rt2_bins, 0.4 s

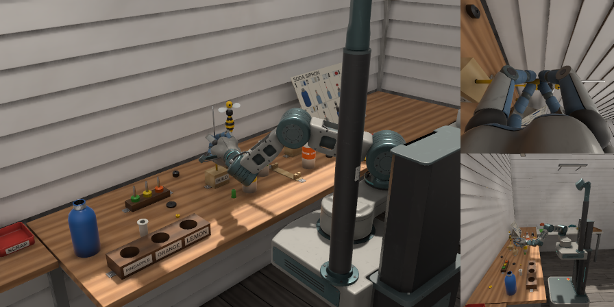R 699 -24 178, 96 -27 -2, -17 -68 71, 13, tips 0 -16 156, 16 0 157, 0 16 157, -17 0 157. Base. Camera -640 900 859, 73 -54 -41, -61 -80 -3

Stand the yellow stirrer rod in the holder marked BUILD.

0 128 128 121 128 128 128 255 128 128 128 128 127 127 128 128 128 128 128 128 128 128 128
